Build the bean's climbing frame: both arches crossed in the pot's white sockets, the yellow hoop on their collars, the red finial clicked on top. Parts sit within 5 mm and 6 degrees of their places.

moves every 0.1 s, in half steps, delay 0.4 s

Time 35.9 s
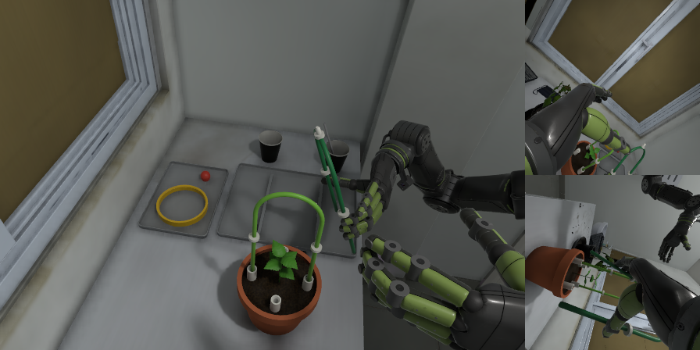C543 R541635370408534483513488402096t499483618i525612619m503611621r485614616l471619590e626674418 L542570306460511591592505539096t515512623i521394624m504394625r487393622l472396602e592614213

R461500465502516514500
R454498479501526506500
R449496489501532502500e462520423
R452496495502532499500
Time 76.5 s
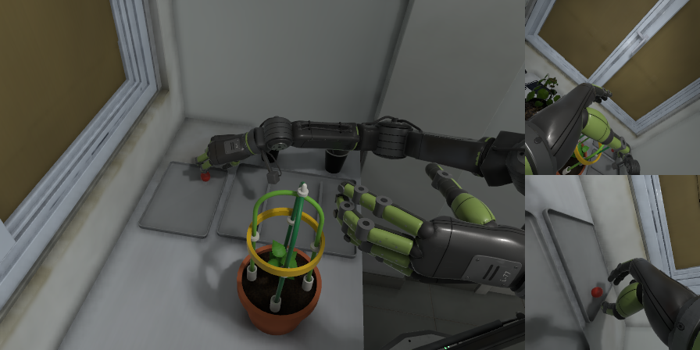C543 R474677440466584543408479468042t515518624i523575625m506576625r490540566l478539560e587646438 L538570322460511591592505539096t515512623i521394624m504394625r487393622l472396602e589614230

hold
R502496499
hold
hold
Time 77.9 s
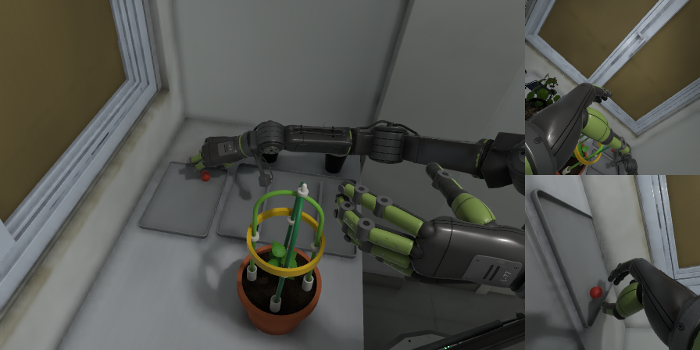C543 R470679443465582545408478469042t515518624i523575625m506576625r490540566l478539560e585646435 L538570322460511591592505539096t515512623i521394624m504394625r487393622l472396602e589614230

R494538507
R495528504
R499516503
R502506499
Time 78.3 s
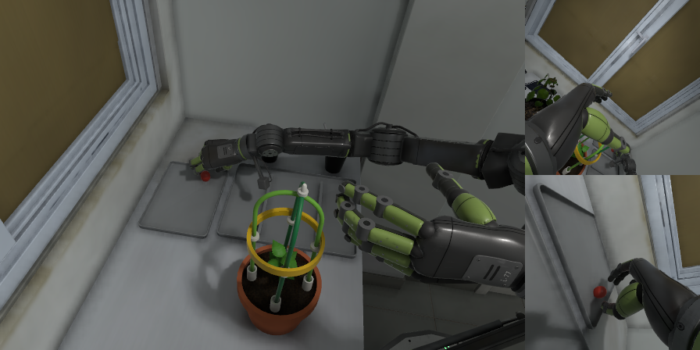C543 R469683443465582545408478469042t515518624i523575625m506576625r490540566l478539560e584647434 L538570322460511591592505539096t515512623i521394624m504394625r487393622l472396602e589614230

hold
R503504501
hold
Rt503499500
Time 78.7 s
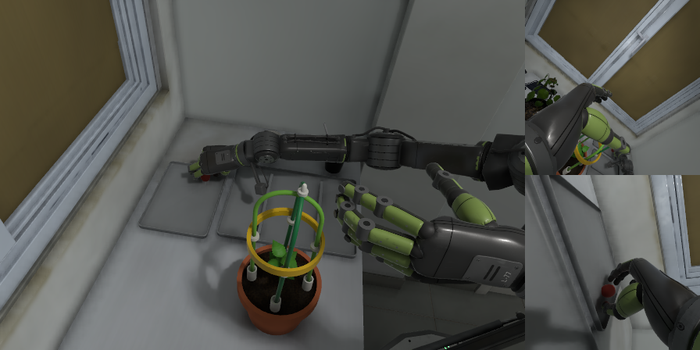C543 R468688444465582545408478469042t514518624i523575625m506576625r490540566l478539560e582648431 L538570322460511591592505539096t515512623i521394624m504394625r487393622l472396602e589614230

Rt503499501
hold
Rt504498501
R502502499
R505488498
R508472494t504498500
R510460493t501499500
R510460493t499501500
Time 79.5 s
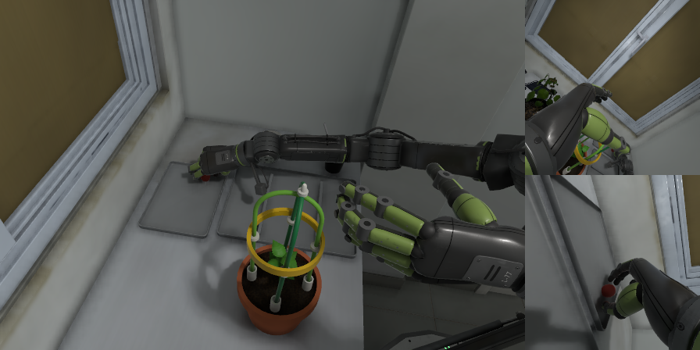C543 R468688444465582545408478469041t514519625i523575625m506576625r490540566l478539560e582648431 L538570322460511591592505539096t515512623i521394624m504394625r487393622l472396602e589614230

R507472495t498501500
R503488497
hold
hold
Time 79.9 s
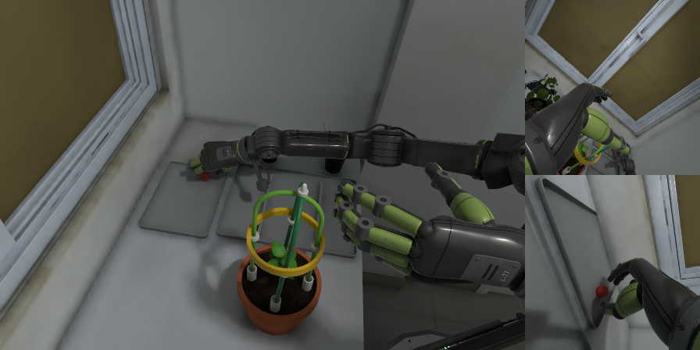C543 R469683444465582545408478469043t517517625i523575625m506576625r490540566l478539560e584647433 L538570323460511591592505539096t515512623i521394624m504394625r487393622l472396602e589614230

hold
hold
R500506500
R497518503
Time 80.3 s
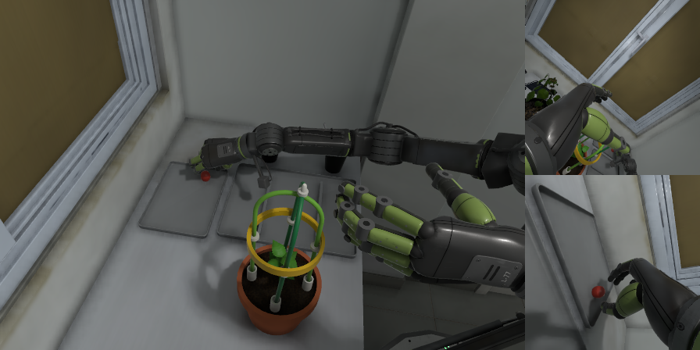C543 R470681443465582545408478469042t515518625i523575625m506576625r490540566l478539560e584647434 L538570322460511591592505539096t515512623i521394624m504394625r487393622l472396602e589614230

R492528508
R491532510
R493522510
R496512506
hold
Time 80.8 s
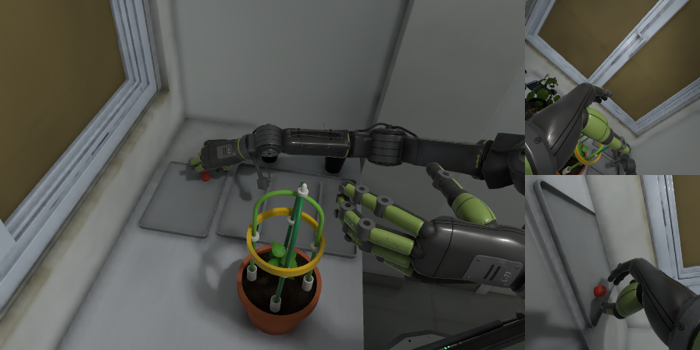C543 R470683444465582545407478469042t515518625i523575625m506576625r490540566l478539560e584647433 L538570322460511591592505539096t515512623i521394624m504394625r487393622l472396602e589614230

R501506502
hold
Rt503499500
hold
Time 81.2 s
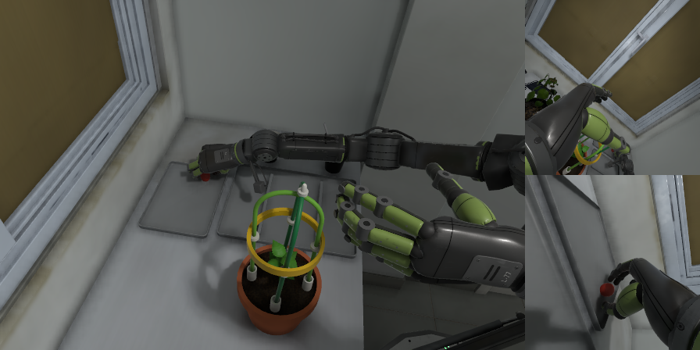C543 R467688446465582545408478469041t513519624i523575625m506576625r490540566l478539560e581648430 L538570322460511591592505539096t515512623i521394624m504394625r487393622l472396602e589614230

Rt504499500
Rt504498500
Rt505498500
R504502498
R504488498t505498501
R501474497t506498501
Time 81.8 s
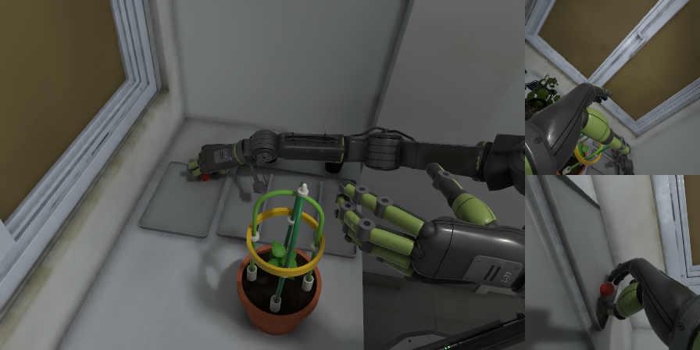C543 R467688446465582545408478469041t513519624i523575625m506576625r490540566l478539560e581648430 L538570322460511591592505539096t515512623i521394624m504394625r487393622l472396602e589614230

R500462496t503499501
R502460495t498501500e499482507
R503472497t497501500
hold
R502498499
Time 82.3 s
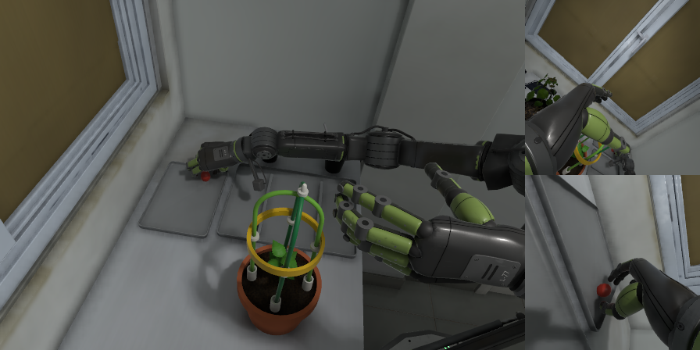C543 R467687446466582545407478469043t518517624i523575625m506576625r490540566l478539560e581647430 L538570323460511591592505539096t515512623i521394624m504394625r487393622l472396602e589614230

hold
hold
Rt499500500
hold
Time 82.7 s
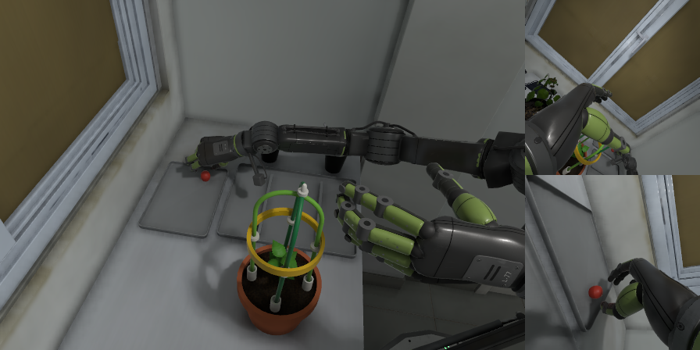C543 R467681446465582545408478469042t516518625i523575625m506576625r490540566l478539560e581645432 L538570322460511591592505539096t515512623i521394624m504394625r487393622l472396602e589613230

hold
R509502492
R518510486498500501500
R516522491
R511532500
R505530502
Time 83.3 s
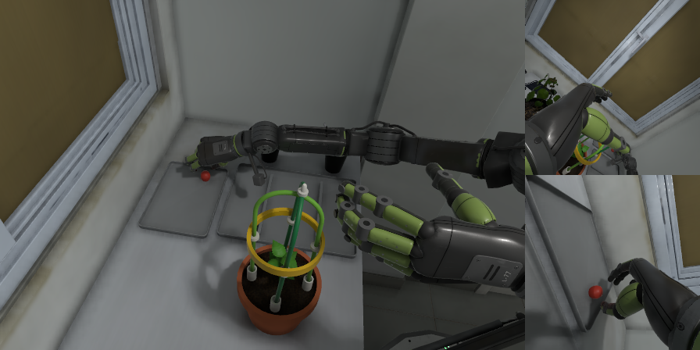C543 R467682445465582545408478469042t515518625i523575625m506576625r490540566l478539560e581645431 L538570322460511591592505539096t515512623i521394624m504394625r487393622l472396602e589613230

R501518502
R501508502t501500500
hold
Rt503499500
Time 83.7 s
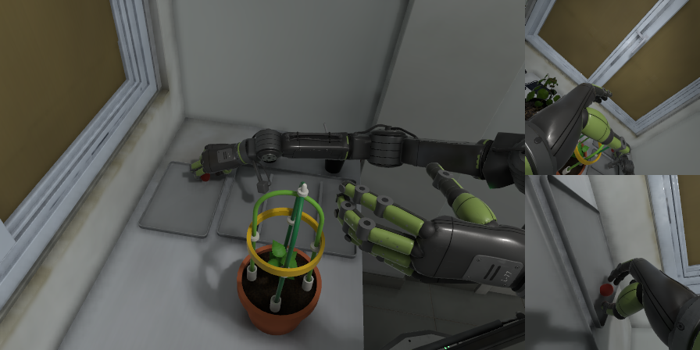C543 R470688444465583544408478469042t515518625i523575625m506576625r490540566l478539560e584647433 L538570322460511591592505539096t515512623i521394624m504394625r487393622l472396602e589613230

Rt504499500
hold
Rt505498501
hold
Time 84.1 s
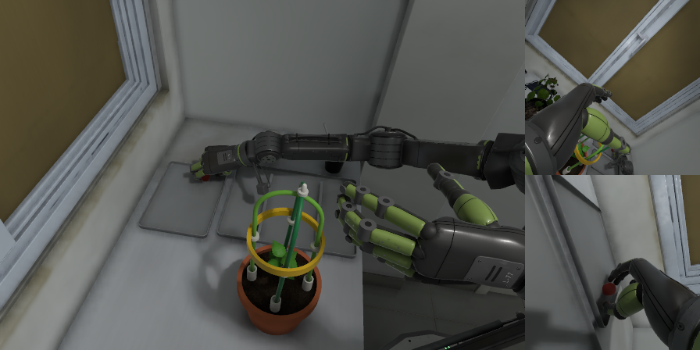C543 R469688445465582545408478469041t513519624i523575625m506576625r490540566l478539560e583648432 L538569322460511591592505539096t515512623i521394624m504394625r487393622l472396602e589613230

hold
R508490494t506498501
R512476488
R514464487
R513462485t498500500
R509472490t497501499
R505488496
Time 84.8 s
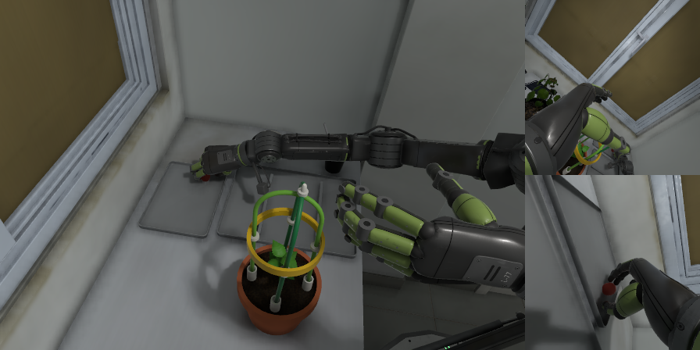C543 R469688445465582545408478469041t513519624i523575625m506576625r490540566l478539560e584648432 L538570322460511591592505539096t515512623i521394624m504394625r487393622l472396602e589614230

hold
Rt499500500
hold
hold
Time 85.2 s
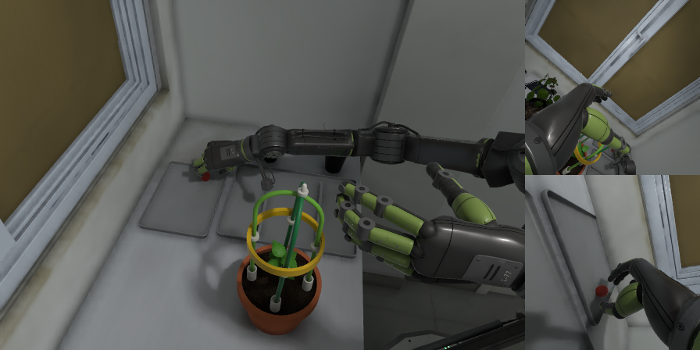C543 R472682442465582545408478469042t517518625i523575625m506576625r490540566l478539560e586647435 L538569322460511591592505539096t515512623i521394624m504394625r487393622l472396602e589613230

R497504503
R492514506
R486524508502500499500
R485526511
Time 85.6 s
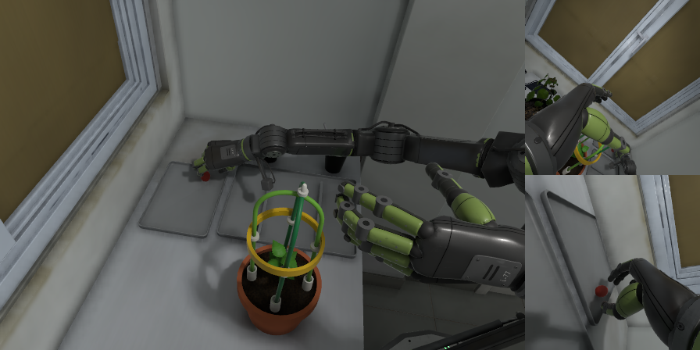C543 R472682442465583544408478469042t515518624i523575625m506576625r490540566l478539560e586647436 L538570322460511591592505539096t515512623i521394624m504394625r487393622l472396602e589613230

R490520507
R497512503
hold
R503502501
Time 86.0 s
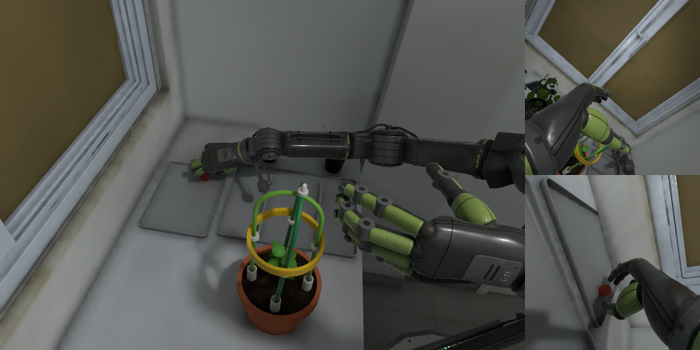C543 R469686444466583545407478469042t515518624i523575625m506576625r490540566l478539560e584647433 L538570322460511591592505539096t515512623i521394624m504394625r487393622l472396602e589613230

hold
hold
Rt502499501
hold
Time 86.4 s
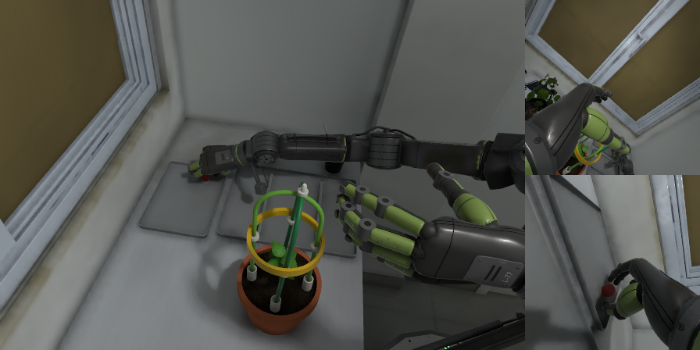C543 R468688445465582545408478469041t514519624i523575625m506576625r490540566l478539560e582648431 L538570322460511591592505539096t515512623i521394624m504394625r487393622l472396602e589613230

hold
Rt502511500i500488500m500488500
Rt501513500
Rt501513500i500488500m500488500
Rt501503499i500498499m500499499r500500499
Rt503509497i499496498m500498498r500500498l500501498
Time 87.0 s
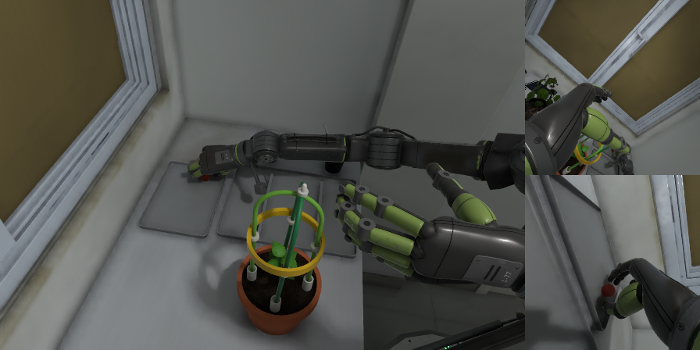C543 R468688445466582545407478469040t514519625i523574625m506575625r490540566l478539560e582647431 L538570322460511591592505539096t515512623i521394624m504394625r487393622l472396602e589613230

Rt503516495i499493497m500495497r500500497l501500497
Rt503517495r500500497l501501497
Rt503516495i499490497m500493497r500500497l501501497
Rm500493498r500500497
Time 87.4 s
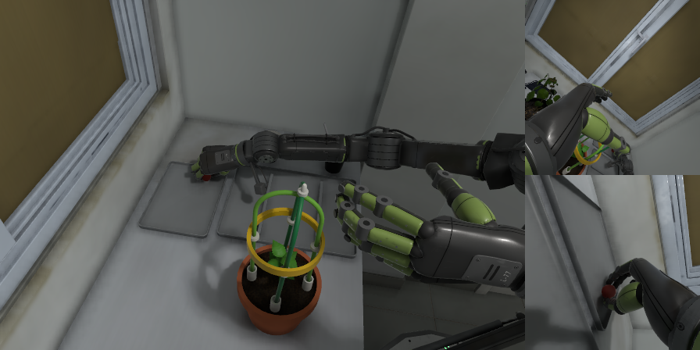C543 R468689445466582545407478469023t513527625i524565626m506565625r490540566l478539560e582648431 L538570322460511591592505539096t515512623i521394624m504394625r487393622l472396602e589613230

Rr500500497l500500498
Rr500500497l500500498
R502494499
R502488499r500501497l500501498
